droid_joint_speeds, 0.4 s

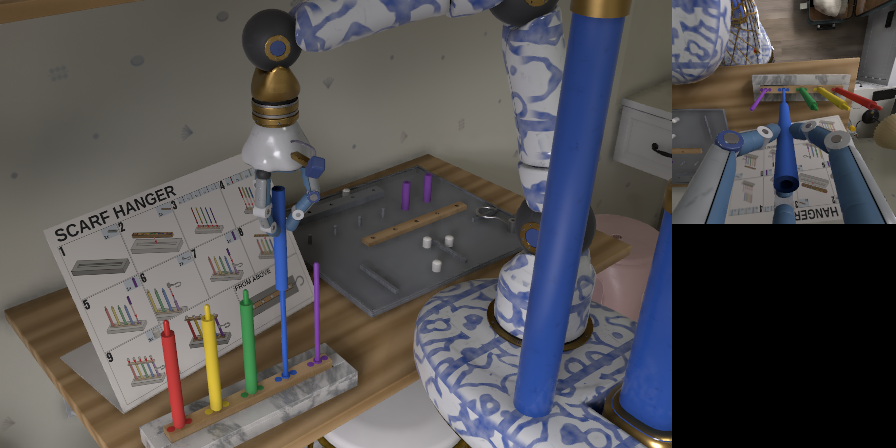R joints -8 11 58 99 -8 75 8, 257 341 315, -1 1 -100, 50 86 0, 12, tips 0 -13 146, 13 8 146, -12 7 146. Torso joints 587. Base. Camera -531 822 834, 70 -51 -49, -59 -81 0

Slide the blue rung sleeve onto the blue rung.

[-0.13, 0.20, -0.10, 0.38, -0.20, -0.49, 0.17, 1.00, 0.000, 0.000, 0.000, 0.000, 0.000, 0.000, 0.000, 0.000, 0.000, 0.000, 0.000, 0.000, 0.000]
